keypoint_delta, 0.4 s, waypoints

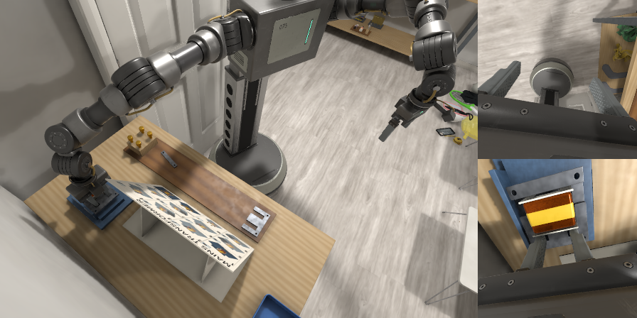R -412 827 397, 0 100 0, 59 0 81, 38. L 559 621 572, 0 100 0, -84 0 -55, 110. Base. Camera 901, 5 82 57, 100 -7 0

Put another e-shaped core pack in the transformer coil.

R524500483514500491514499491 L500500500 B500500500
